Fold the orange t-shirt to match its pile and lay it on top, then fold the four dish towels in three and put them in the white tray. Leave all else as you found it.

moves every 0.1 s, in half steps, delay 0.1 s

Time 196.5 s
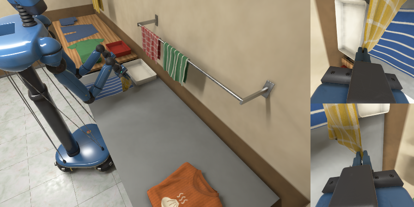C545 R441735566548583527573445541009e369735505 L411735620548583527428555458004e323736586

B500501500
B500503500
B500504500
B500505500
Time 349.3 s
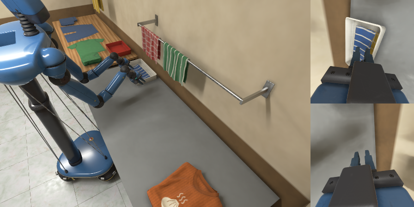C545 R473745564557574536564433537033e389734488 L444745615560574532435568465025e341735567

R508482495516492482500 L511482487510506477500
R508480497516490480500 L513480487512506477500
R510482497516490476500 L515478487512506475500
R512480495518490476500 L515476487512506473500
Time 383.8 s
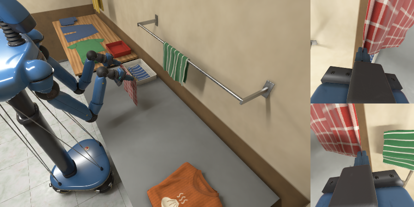C545 R458697512574553542547415526003e385734457 L428698564574554541453584474003e343734531

hold
hold
hold
hold
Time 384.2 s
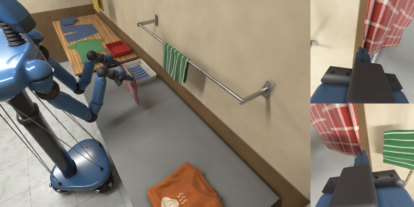C545 R458697512574553542547415526003e385734457 L428698564574554541453584474003e343734531

hold
hold
hold
hold
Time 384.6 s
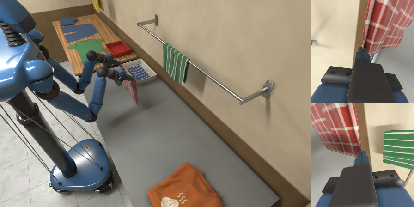C545 R458697512574553542547415526003e385734457 L428698564574554541453584474003e343734531

hold
hold
hold
B501505500
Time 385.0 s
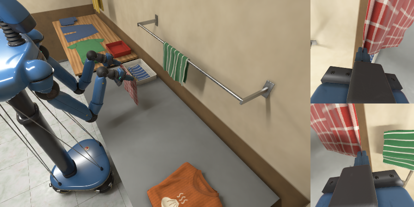C545 R458697512574553542547415526003e385734457 L428698564574554541453584474003e343734531

B503514500
B506526500
B509536500
B511545500
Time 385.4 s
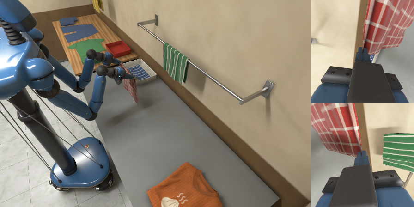C545 R455697521574553542547415525003e382734467 L425697573573554542453584474003e340734541

B513552501
B514557501
B515560500
B515561500
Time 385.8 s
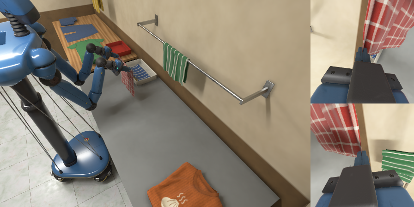C545 R448697547574553542547415526003e375734492 L418698600573554541453584474003e333734566

B515561500
B514559500
B514555500
L500498498 B512549500
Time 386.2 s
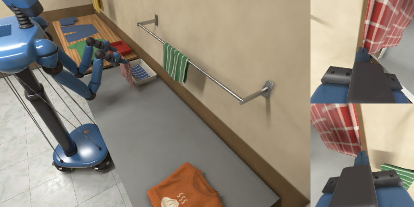C545 R440697574574553542547415526003e368734519 L410698627574554541453584474003e326734593

B510541500
B508532500
B506522501
B503511500
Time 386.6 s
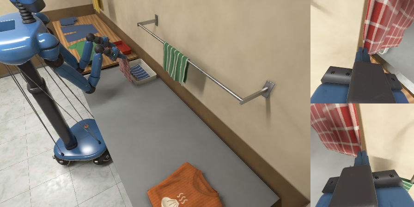C545 R436697590574553541547415526003e364734534 L406698642574554541453584473003e322734608

hold
hold
hold
hold
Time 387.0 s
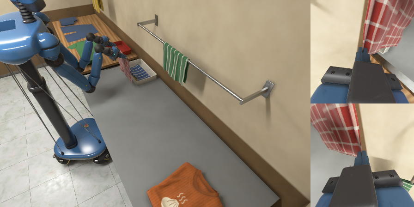C545 R436697588574553542547415525003e364734534 L407698641573554541453584474003e322734608

hold
hold
hold
hold
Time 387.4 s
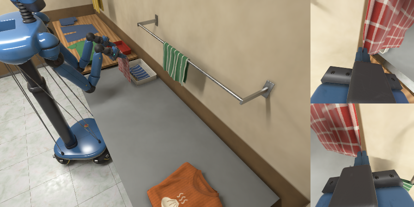C545 R436697590574553542547415526003e364734534 L406698642573554541453584474003e322734609

hold
hold
hold
hold
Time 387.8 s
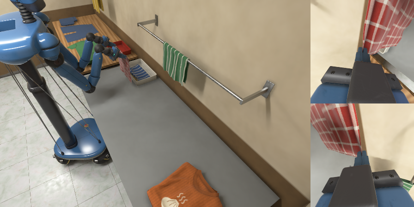C545 R436697589574553542547415526003e364734534 L406698642573554541453584474003e322734609

hold
hold
hold
hold
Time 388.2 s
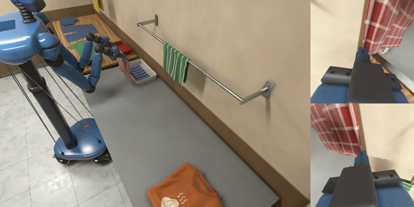C545 R436697589574553542547415526003e364734534 L406698642573554541453584474003e322734609

hold
hold
hold
hold
hold
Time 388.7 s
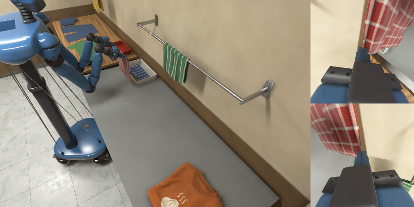C545 R436697589574553542547415526003e364734534 L406698642573554541453584474003e322734609

hold
R503498510 L503498510
R506498522 L506496522
R507500529 L509496529
